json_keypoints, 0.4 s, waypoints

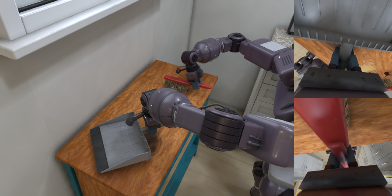R 709 -111 54, -38 0 -93, 0 -100 0, 22. L 776 316 63, 0 0 -100, 74 -67 0, 22. Camera 468 914 783, 37 -68 -63, -87 -48 0
{"right": {"points": [755.1, -111.1, 164.6, 709.5, -89.9, 53.7, 709.5, -131.7, 53.6]}, "left": {"points": [775.7, 316.7, 182.9, 791.3, 302.1, 63.0, 760.5, 330.3, 62.8]}}

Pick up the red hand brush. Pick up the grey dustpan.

{"right": {"points": [756.4, -110.7, 171.8, 711.5, -100.3, 60.6, 711.5, -120.3, 60.4]}, "left": {"points": [749.1, 326.6, 198.4, 753.6, 317.6, 78.4, 746.0, 336.5, 78.4]}}
